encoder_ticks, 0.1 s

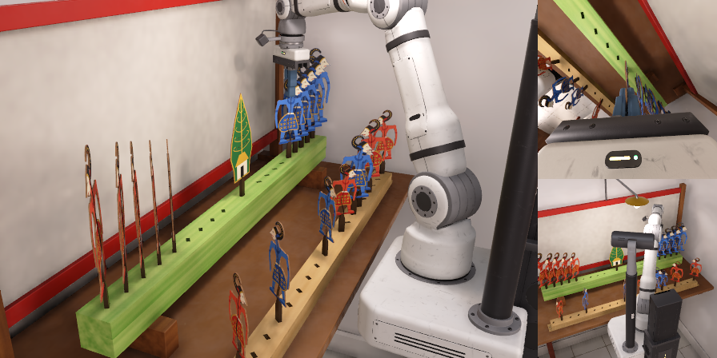R joints 30 21 80 0 79 -89, 535 -274 1121, 0 0 -100, 85 -52 0, 2. Torso joints 447. Base. Camera -90 1073 1468, 42 -82 -38, -89 -46 0
2390,2286,2958,2051,2948,1041,2,447,0,0,2048

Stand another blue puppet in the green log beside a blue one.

2390,2284,2961,2051,2947,1041,22,447,0,0,2048
